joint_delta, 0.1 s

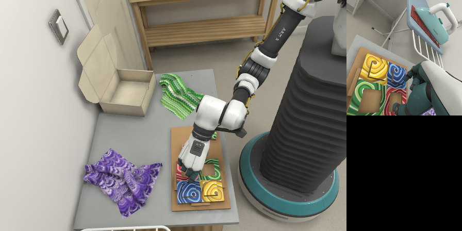R joints 15 20 99 13 -74 -5, 519 -366 873, 2 -19 -98, 100 7 1, 36, tips 15 12 124, 15 82 126, 6 44 74, -10 41 66, -21 40 59. Torso joints 375. Base. Camera 820 -206 1602, -51 -35 -78, -44 89 -11

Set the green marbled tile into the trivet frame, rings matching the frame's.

R470504540468476610501t500500500i500500500m500500499r500500499l499500499 B500500500
